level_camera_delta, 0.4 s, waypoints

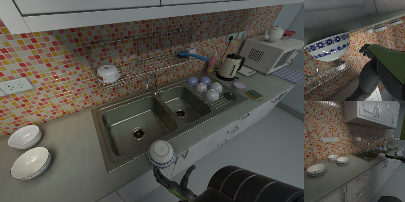R 99 592 217, -8 -50 86, -95 29 8, 96, tips 15 -36 107, 21 130 107, 4 130 108, -12 131 104. Base. Head -29 43. Camera 702, 0 68 73, 100 0 0

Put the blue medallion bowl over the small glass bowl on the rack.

R459469543459491531500t500501500i500500500m500500500r500500500
